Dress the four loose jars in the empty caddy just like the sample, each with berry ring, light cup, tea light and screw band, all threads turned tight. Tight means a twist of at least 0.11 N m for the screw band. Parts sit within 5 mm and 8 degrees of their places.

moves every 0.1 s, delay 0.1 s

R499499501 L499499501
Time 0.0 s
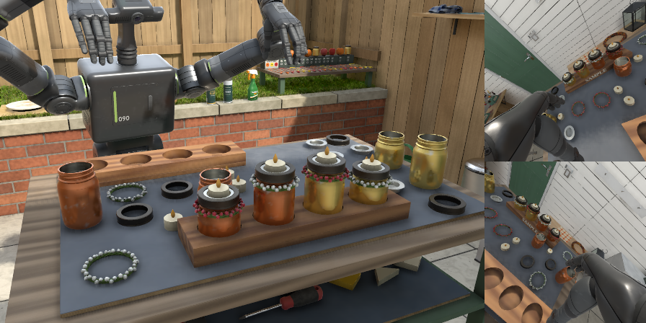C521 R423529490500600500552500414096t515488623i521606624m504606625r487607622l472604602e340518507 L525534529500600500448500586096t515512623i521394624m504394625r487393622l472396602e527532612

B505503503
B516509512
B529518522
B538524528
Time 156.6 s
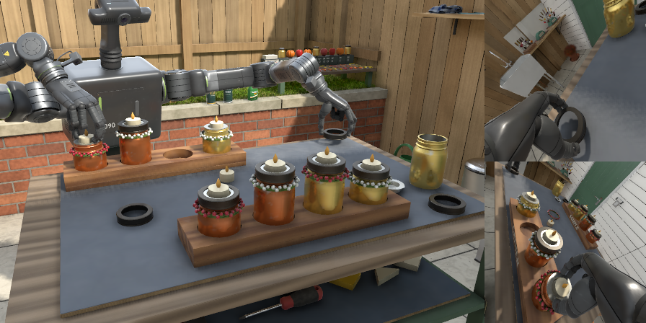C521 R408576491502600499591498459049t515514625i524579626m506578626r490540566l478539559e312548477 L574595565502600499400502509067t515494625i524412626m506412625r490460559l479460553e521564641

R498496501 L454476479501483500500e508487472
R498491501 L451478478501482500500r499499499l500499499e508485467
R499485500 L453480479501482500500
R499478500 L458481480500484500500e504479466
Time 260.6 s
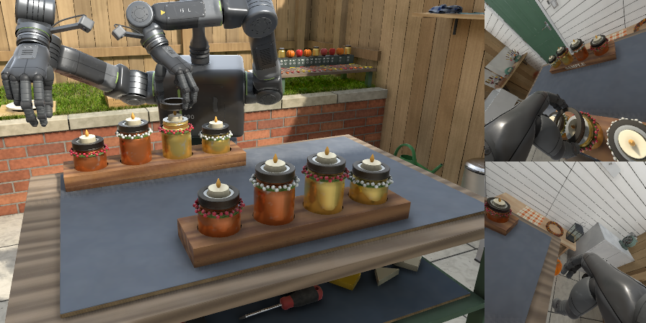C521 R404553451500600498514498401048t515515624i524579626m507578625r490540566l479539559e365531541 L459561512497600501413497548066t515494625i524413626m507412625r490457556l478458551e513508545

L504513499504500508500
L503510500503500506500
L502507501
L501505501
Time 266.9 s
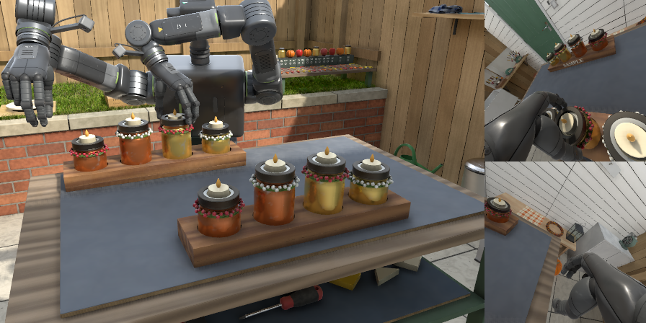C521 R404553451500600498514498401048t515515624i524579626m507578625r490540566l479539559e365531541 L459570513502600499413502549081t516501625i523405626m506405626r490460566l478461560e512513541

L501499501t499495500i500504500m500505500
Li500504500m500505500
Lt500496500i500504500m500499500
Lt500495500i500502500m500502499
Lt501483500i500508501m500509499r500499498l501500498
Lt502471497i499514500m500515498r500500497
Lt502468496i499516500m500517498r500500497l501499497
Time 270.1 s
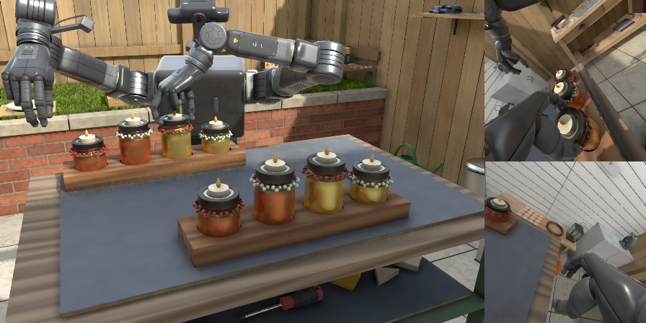C521 R404553451500600498514498401048t515515624i524579626m507578625r490540566l479539559e365531541 L458571512499600499587502549069t515496624i524412625m506412625r490458556l478458551e557538532

L500499501500486500500t501501500i500497500m500497500
L501499501500472500500t501505500i500494500m500494500r500501501l500501501
L501499501500459500500t501508500i500493500m500493500r501503503l501501504e483467510
L500499501500450500500t500506500r500502506l500501503
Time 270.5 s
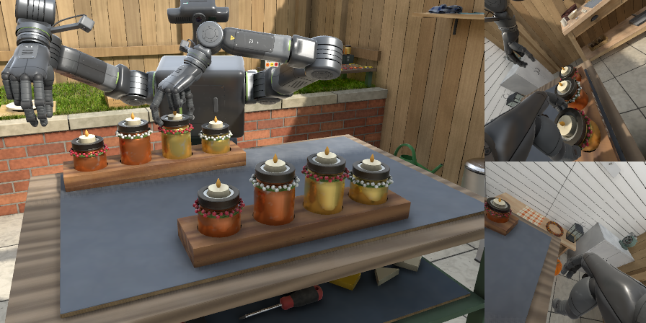C521 R404553451500600498514498401048t515515624i524579626m507578625r490540566l479539559e365531542 L458571512499600499575501566076t515499624i524408625m506408625r490458556l478459551e556534533

L500499501500446500500t500502500i500498500r500501504l501502503
R501499501 L500499501499444500500t500499500r500500503l501501504e451465510
L501499500499443500500t500498500r500500502l501501504
L501499500500443500500r500500502l500500504e445478510
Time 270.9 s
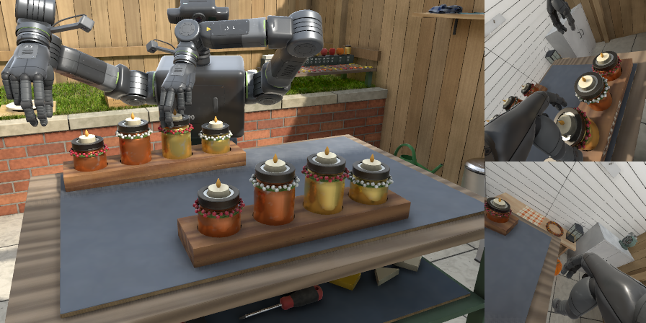C521 R404553451500600498514498401048t515515624i524579626m507578625r490540566l479539559e365531542 L458571512500600499510501599086t515505624i524403625m506403625r490460561l478461556e541518537

L501499501500444500500r500500502l500500502
L501499502500447500500r500500502
L501499502500452500500r500500502
L501499501500464500500r500500502
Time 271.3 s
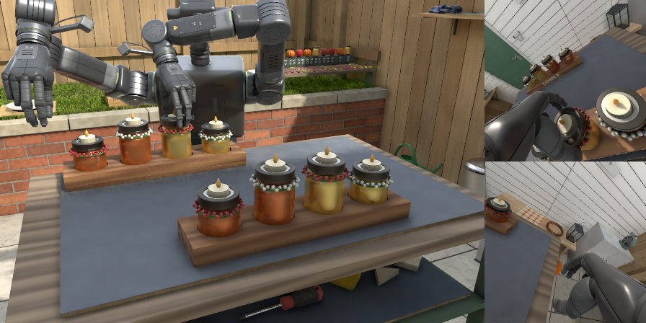C521 R404553451500600498514498401048t515515624i524579626m507578625r490540566l479539559e365531541 L458571512501600499436502577085t515503624i524403625m506403625r490460564l478461559e520512541

L501499501500478500500e481501502
L502500501500490500500
L501499501500497500500
hold
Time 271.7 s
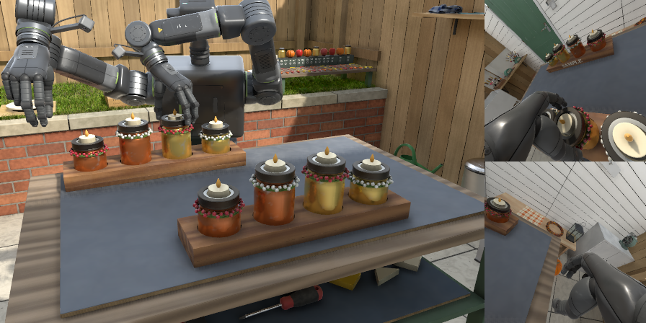C521 R404553451500600498514498401048t515515624i524579626m507578625r490540566l479539559e365531541 L458571512501600499413502549085t515503624i524403625m506403625r490460566l478461559e511512542

L501499501
L501500501500500500500t500496500i500503500m500503500
Lt500494500i500505500m500505500
Lt500494500i500505500m500505500
Lt499494500i500505500m500505500
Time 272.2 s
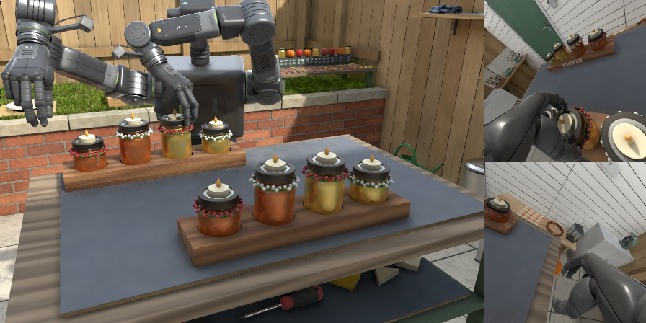C521 R404553451500600498514498401048t515515624i524579626m507578625r490540566l479539559e365531541 L458571512501600499413502548077t516499624i524407625m506407625r490460566l478461559e511512542

Lt499494500i500505500m500505500
Lt500494500i500505500m500505500
Lt500494500i500503500m500503500
Lt501481499i499508500m500508499r500499498l501500498
Lt502469497i499514500m500514498r500500497
Lt502466496i499516500m500516498r500500497l501500497
Lt502466495i499518500m500518498r500500497
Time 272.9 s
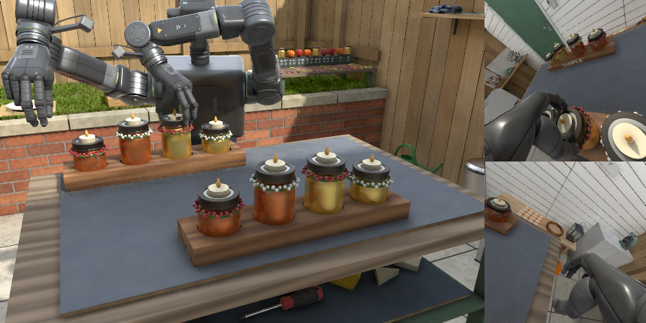C521 R404553451500600498514498401048t515515624i524579626m507578625r490540566l479539559e365531541 L458571512501600499413502549067t515493624i524411625m506410625r490460564l479461558e511512541

L502501501i498519499r500500497l501500497
L502503501500501500500r500500497
L501504501500506500500i498518499r500500497l500500498
L501505501500515500500i499517499r500499497l500500498
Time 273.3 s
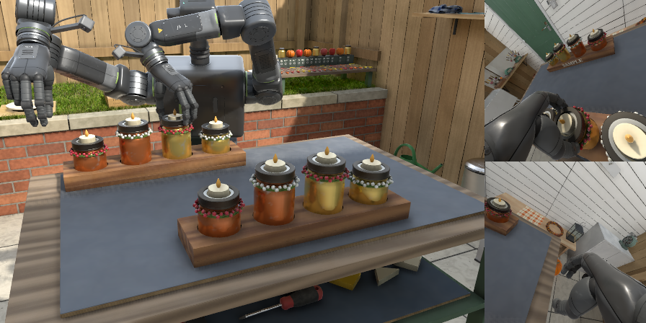C521 R404553451500600498514498401048t515515624i524579626m507578625r490540566l479539559e365531541 L458571512501600499413502550067t515493625i524412625m506411625r490460560l479461555e511512541

L501505501501528500500
L501505501501541500500r500499498l500499498
L501505501500550500500e540504495
L500505502500555500500e548509493
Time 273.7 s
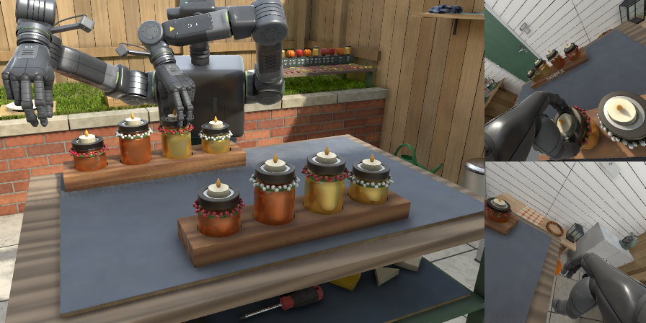C521 R404553451500600498514498401048t515515624i524579626m507578625r490540566l479539559e366531541 L458571512500600499443501582067t514493625i524412625m506411625r490459557l479460552e520513540

L500505502500557499500t503465494r499499499l500499499e552517491
L500505502500558500500e554526489
L501505502500557500500e552533489
L501505502500557500500t505465494r500498499l500499500e547539489
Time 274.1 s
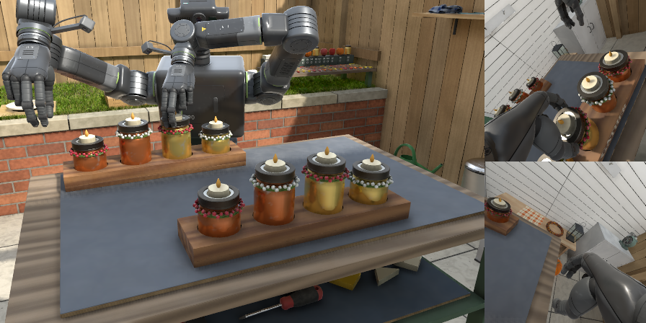C521 R404553451500600498514498401048t515515624i524579626m507578625r490540566l479539559e366532541 L458571512499600499519501598067t514494624i524412625m506411625r490458556l478459551e540518538

L501505502500554500500e539542489
L501505502500549500500e528541489
L500504502500536500500e514530491
L500504502500524500500e507522493
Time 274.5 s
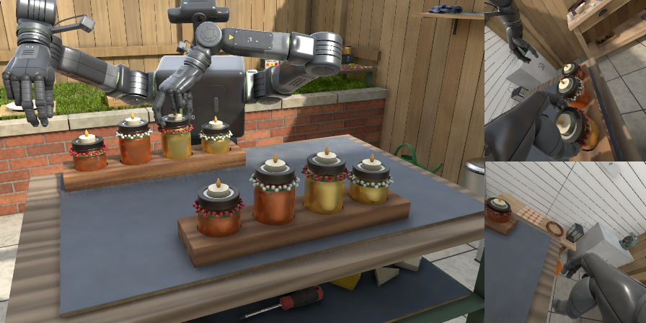C521 R404553451500600498514498401048t515515624i524579626m507578625r490540566l479539559e365531541 L459571512499600499579502562067t515493624i524412625m506411625r490457556l478458551e556533534

L499504502500512500500e502511496
Le502506498
hold
hold
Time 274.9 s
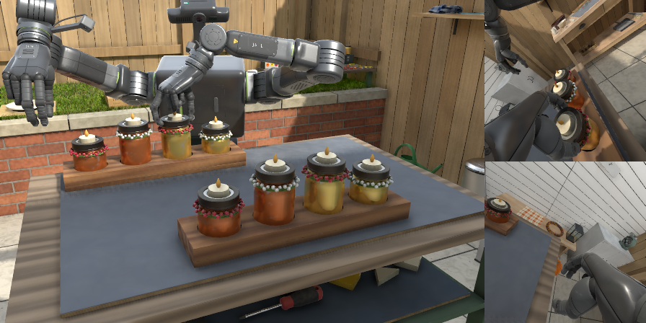C521 R404553451500600498514498401048t515515624i524579626m507578625r490540566l479539559e365531541 L458571512498600499587502550067t515494624i524412625m506412625r490457556l478458551e557538532

L500502501t502473497i499513500m500512498
L500499500t501491500i500504500m500504500
Lt500501500i500499500m500499500
Lt500501500i500499500
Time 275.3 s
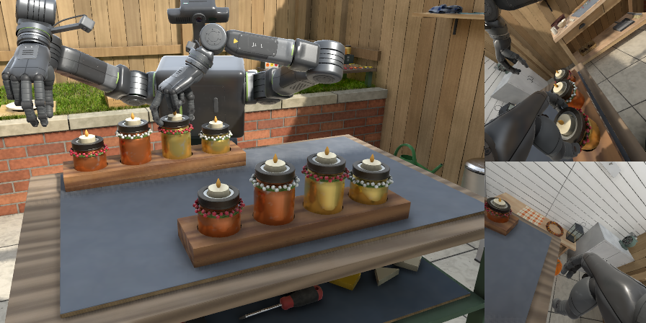C521 R404553451500600498514498401048t515515624i524579626m507578625r490540566l479539559e365532541 L458571512499600499587501550068t516495624i524412625m506411625r490457556l478458551e557538532

L500500501500494501500t500501500i500498500m500498500
L500499501500486501500t500501500i500497500m500497500
L500499501500472500500t500505500i500494500m500494500r500501501l500501501
L500499501500459500500t500509500i500492500m500491500r500501502l500500503e482466510
